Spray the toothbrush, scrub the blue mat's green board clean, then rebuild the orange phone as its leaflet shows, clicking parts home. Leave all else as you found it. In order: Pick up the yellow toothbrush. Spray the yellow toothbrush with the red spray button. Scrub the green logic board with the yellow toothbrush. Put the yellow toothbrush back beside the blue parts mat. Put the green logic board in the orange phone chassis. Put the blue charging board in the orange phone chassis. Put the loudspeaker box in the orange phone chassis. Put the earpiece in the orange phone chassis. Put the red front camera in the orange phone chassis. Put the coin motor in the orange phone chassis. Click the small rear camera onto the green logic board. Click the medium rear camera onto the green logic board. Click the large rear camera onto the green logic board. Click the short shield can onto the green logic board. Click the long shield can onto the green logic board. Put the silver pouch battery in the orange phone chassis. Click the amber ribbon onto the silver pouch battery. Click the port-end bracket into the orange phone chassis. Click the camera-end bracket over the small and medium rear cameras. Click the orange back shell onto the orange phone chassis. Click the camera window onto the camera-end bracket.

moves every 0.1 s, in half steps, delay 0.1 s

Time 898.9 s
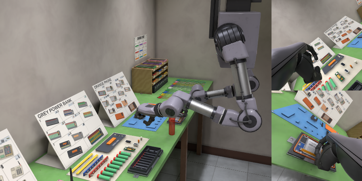C517 R572688690500600500416500554000t513543607i521548608m505545563r488543556l472540551e665617647 L505641571461587531568550447010t516471608i522436610m505457574r489460566l473463559e618622524

Rt502499500i500501500m500500499r500500499l500500499
Rm500499503r500498502l500499502
Rt501500499m500499505r500498504l500498503
R498490501t501500499i500500499m500499505r500499504l500499503
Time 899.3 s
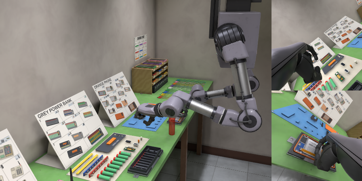C517 R572688690500600500416500554000t514540608i521550609m505545563r488542556l472540551e665617647 L505641571461587531568550447010t516471608i522436610m505457574r489460566l473463559e618622524

R493474503t500495500i500506500m500499505r500499505l500499504
R473470514499500498500t500489502i501513501m500499507r500498507l500498505
R443476530t500488501i501513501m500500507r500498507l500499506
R419486540499500498500m500500505l500499504
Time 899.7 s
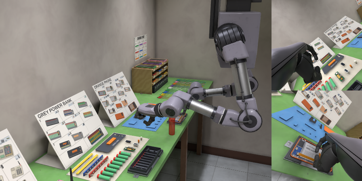C517 R568683692501600500416501554003t515533608i522559610m505543571r489540563l473538557e663618648 L506641571461587531568550447010t516471608i522436610m505457574r489460566l473463559e618622524

R414494543500500496500t500497500
R412500543500500496500t501500500
R409500547498500496500
R409500547t501501500i500499500
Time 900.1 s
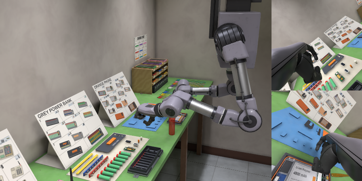C517 R550682701503600499416503554011t515528608i522565610m505543574r489540566l473537560e647625657 L505641571461587531568550447010t516471608i522436610m505457574r489460566l473463559e618622524

R409498547499500498500
R412500543498500496500
R408500545
R408500545501500497500
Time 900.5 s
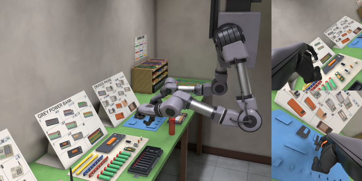C517 R531682711505600497416506553010t516529609i522564610m505543574r489540566l473537560e627628667 L505641571461587531568550447010t516471608i522436610m505457574r489460566l473463559e618622524

R412500543501500497500
R417500544499500498500
R420502542499500498500
R438508532
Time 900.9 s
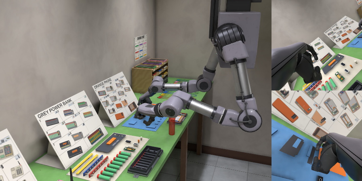C517 R512682720508600496416508553010t516529609i522564610m505543574r489540566l473537560e605624675 L505641571461586531568550447010t516471608i522436610m505457574r489460566l473463559e618622524

R462516517
R484520507
R496516502
hold
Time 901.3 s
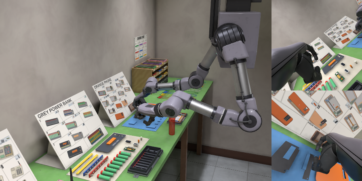C517 R505685724508600496416509553010t516529609i522564610m505543574r489540566l473537560e593619678 L505641571461587531568550447010t516471608i522436610m505457574r489460566l473463559e618622524

hold
hold
hold
R502516499499502498500
R503530501499506498500
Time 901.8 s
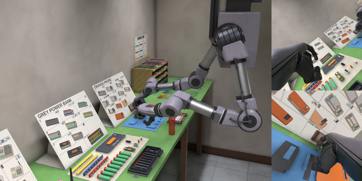C517 R505686724508600497416508553010t516529609i522564610m505543574r489540566l473537560e593619678 L505641571461587531568550447010t516471608i522436610m505457574r489460566l473463559e618622524

R503530501500506500500
R503524501
R501514502
R500508500
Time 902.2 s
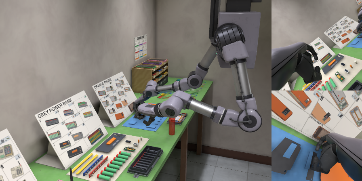C517 R505692724508600496418509556010t516529609i522564610m505543574r489540566l473537560e591619677 L505641571461587531568550447010t516471608i522436610m505457574r489460566l473463559e618622524

R504504498
R509504496
R516504493
R520504491
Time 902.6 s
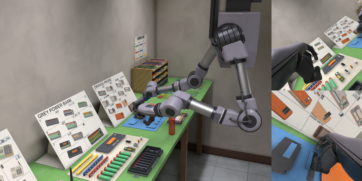C517 R506692724508600497418508556010t516529609i522564609m505543574r489540566l473537560e592619677 L505641571461586531568550447010t516471608i522436610m505457574r489460566l473463559e618622524

R522504490
R522504490i500500501
R522504490
R520504491
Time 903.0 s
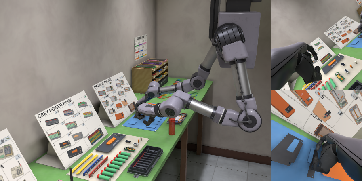C517 R509692723508600497418508556010t516529609i522564609m505543574r489540566l473537560e596621676 L505641571461586531568550447010t516471608i522436610m505457574r489460566l473463559e618622524

R522506490
R522506490
R522506490
R522506490
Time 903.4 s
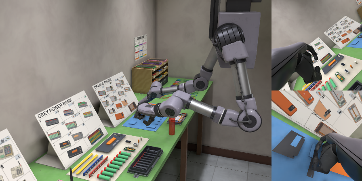C517 R513692721507600497418508556010t516529608i522564610m505543574r489540566l473537560e601623675 L505641571461586531568550447010t516471608i522436610m505457574r489460566l473463559e618622524

R517506490
R513506494i500499500
hold
hold
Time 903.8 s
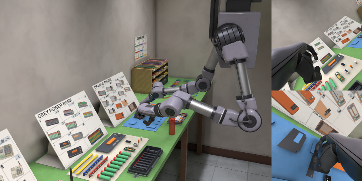C517 R515692720507600497418508556010t516529608i522564610m505543574r489540566l473537560e604624674 L505641571461586531568550447010t516471608i522436610m505457574r489460566l473463559e618622524

R504504498
R502502499
R498488501
R498474501
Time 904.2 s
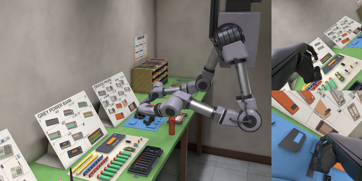C517 R515692719508600496418509556010t516529608i522564610m505543574r489540566l473537560e603624674 L505641571461586531568550447010t516471608i522436610m505457574r489460566l473463559e618622524

R496472502
R498478501
R500488500
R500494500
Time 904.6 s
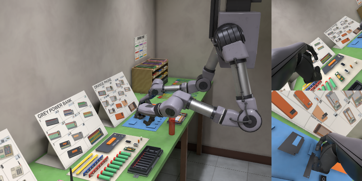C517 R515687720508600496418509556009t516529608i522563610m505543574r489540566l473537560e604624674 L505641571461586531568550447010t516471608i522436610m505457574r489460566l473463559e618622524

hold
hold
hold
R501484497500498500500
R504470494500492500500
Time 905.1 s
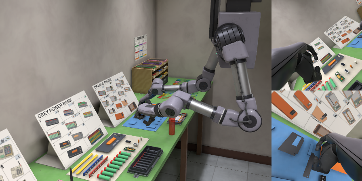C517 R515686720508600496418509556009t516529608i522563610m505543574r489540566l473537560e604624674 L505641571461587531568550447010t516471608i522436610m505457574r489460566l473463559e618622524

R510476487501480502500
R513488479499468503500
R515496474498462501500
R513498475498462501500
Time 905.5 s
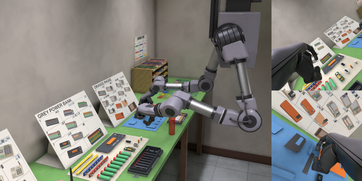C517 R516682717507600498411508544009t516529608i522563610m505543574r489540566l473537560e609625675 L505641571461587531568550447010t516471608i522436610m505457574r489460566l473463559e618622524

R512498473499462503500
R515498474499464503500
R515498474497462503500
R515500474496462502500
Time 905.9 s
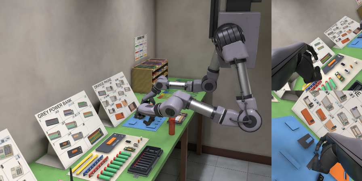C517 R519681711507600500402507518009t516529608i522563610m505543574r489540566l473537560e614625676 L505641571461587531568550447010t516471608i522436610m505457574r489460566l473463559e618622524

R515500474498462501500
R515498474499462503500
R515500474497464503500
R513498475497462503500
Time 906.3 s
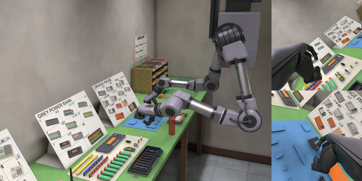C517 R522681705505600500401505489009t516529608i522563610m505543574r489540566l473537560e617625678 L505641571461587531568550447010t516471608i522436610m505457574r489460566l473463559e618622524

R513498475498462501500
R513498475498462501500
R515500474499462503500
R515500474499462503500
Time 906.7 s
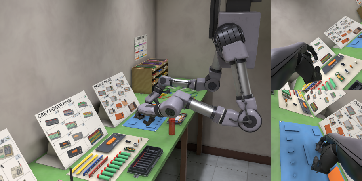C517 R525681700503600501408503462009t516529608i522563610m505543574r489540566l473537560e619625680 L505641571461587531568550447010t516471608i522436610m505457574r489460566l473463559e618622524

R515500474498462501500
R513498475496464502500
R514498476496466502500
R513498479498468501500
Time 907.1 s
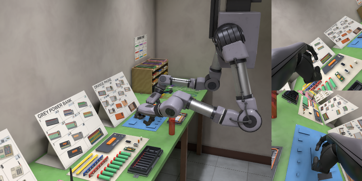C517 R528681694501600501422501438009t516529608i522563610m505543574r489540566l473537560e619625681 L505641571461587531568550447010t516471608i522436610m505457574r489460566l473463559e618622524

R508498483500476500500
R504500489500484500500
R504500494498492501500
R503500497498496501500
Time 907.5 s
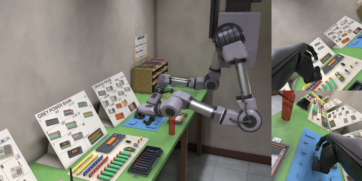C517 R530680691500600501434501425009t516529608i522563610m505543574r489540566l473537560e618625681 L505641571461587531568550447010t516471608i522436610m505457574r489460566l473463559e618622524

R502500499500498500500
hold
hold
B502497500
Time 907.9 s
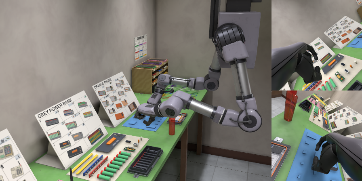C517 R530680690500600500436500423009t516529608i522563610m505543574r489540566l473537560e618625681 L505641571461587531568550447010t516471608i522436610m505457574r489460566l473463559e618622524

B509487500
B519473501
B526463502
B529458502
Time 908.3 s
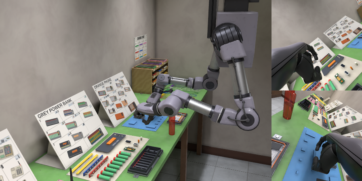C517 R528681695500600500436500423009t516529608i522563610m505543574r489540566l473537560e615625687 L503641576461587531568550447010t516471608i522436610m505457574r489460566l473463559e616622530

B528461501
B522469501
B514481501
hold
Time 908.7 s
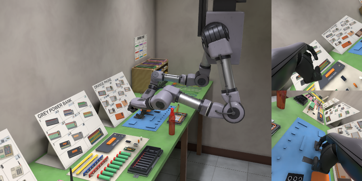C517 R520680715500600500436500423009t516529608i522563610m505543574r489540566l473537560e607625706 L495641595460586531569550447010t516471608i522436610m505457574r489460566l473463559e609622548

hold
hold
hold
hold
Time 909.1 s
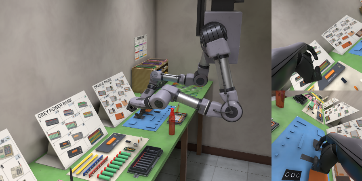C517 R519680715500600500436500423009t516529608i522563610m505543574r489540566l473537560e606625707 L495641596460587531569550447010t516471608i522436610m505457574r489460566l473463559e608622550

hold
R500514500500498500500t500499500i500502500
R501524502500496500500t500498500i500503500
R503522501t500498500
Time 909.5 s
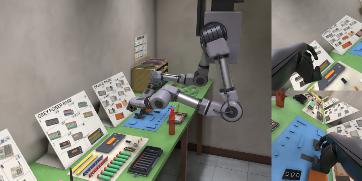C517 R519681716500600500437500423010t516529608i522564610m505543574r489540566l473537560e606625707 L495641596460587531569550447010t516471608i522436610m505457574r489460566l473463559e608622550

R502512499500498500500
hold
R500502500
hold
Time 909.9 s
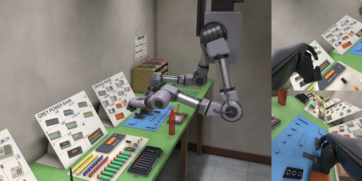C517 R519684716500600500438500421013t516527608i523566610m505543574r489540566l473537560e605625707 L495641596460587531569550447010t516471608i522436610m505457574r489460566l473463559e608622550

R500500500
hold
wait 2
R502520499
R501538497500498500500
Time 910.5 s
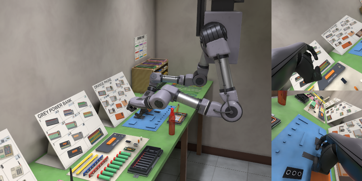C517 R519685716500600500438500421013t516527608i523566610m505543574r489540566l473537560e605625707 L495641596460587531569550447010t516471608i522436610m505457574r489460566l473463559e608622550

R501540497
R499528498
R500518500
R500510500
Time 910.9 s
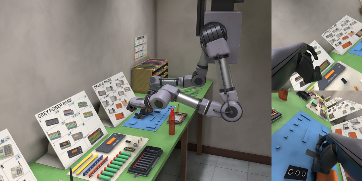C517 R519692715500600500439500421013t516527608i523566610m505543574r489540566l473537560e603625706 L495641596460587531569550447010t516471608i522436610m505457574r489460566l473463559e608622550

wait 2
R502506499t499502500i500499500
Rt499506500i499496500
hold
Rt500503501i500496501
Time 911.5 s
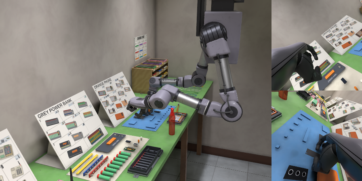C517 R519693715500600500439500421011t515529608i523565609m505543574r489540566l473537560e603625706 L495641596460586531569550447010t516471608i522436610m505457574r489460566l473463559e608622550

Rt500501501i499496501
Rt500496501i499496501
Ri499495500
Rt500499500i500499500
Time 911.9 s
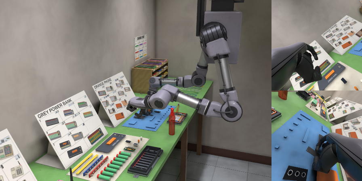C517 R519693715500600500439500421007t515530608i522561610m505543574r489540566l473537560e603625706 L495641596460586531569550447010t516471608i522436610m505457574r489460566l473463559e608622550

Rt501504499i500497498m500500498r500501498l500500498
Rt501505499i500497498m500500497r500500497
Rm500500497r500500497l500500497
Rm500500497r500500497
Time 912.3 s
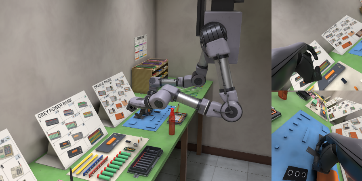C517 R519693715500600500439500421006t516531607i522561609m505544572r489540564l473537558e603625705 L495641596460586531569550447010t516471608i522436610m505457574r489460566l473463559e608622550

Rm500500497r500500497l500500498
Rm500500497r500500497l500500498
hold
R503502503m500500497r500501498l500501498
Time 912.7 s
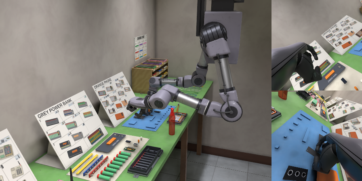C517 R519693715500600500439500421006t516531607i522561609m505544568r489540560l473537555e603625705 L495641596460586531569550447010t516471608i522436610m505457574r489460566l473463559e608622550

R503484503
R507464497
R524450481500498500500t500502500i500498500m500501498r500501498l500501499
R544450461500496500500i500498500l500501499
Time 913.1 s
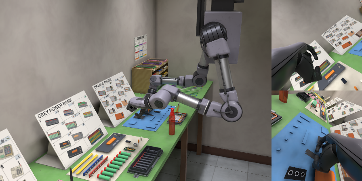C517 R520688715500600500439500421001t516534607i522557607m505544566r488541559l473538554e605625706 L495641596460586531569550447010t516471608i522436610m505457574r489460566l473463559e608622550

R550472456t499500501i500500502m500500509r500499508l500499506
R529492472t500503501i500497502m500499510
R508500492t500504501
Ri500495500
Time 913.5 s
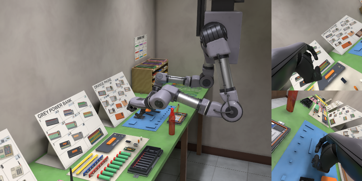C517 R528683708500600500440500420000t516536608i522555610m505543573r489540565l473538559e615626702 L495641596461587531569550447010t516471608i522436610m505457574r489460566l473463559e608622550

Rt500504500i500496500
Rt499500500i500501500
R494494505t500495500i501507500
R485490511500502500500t500492500i501510500
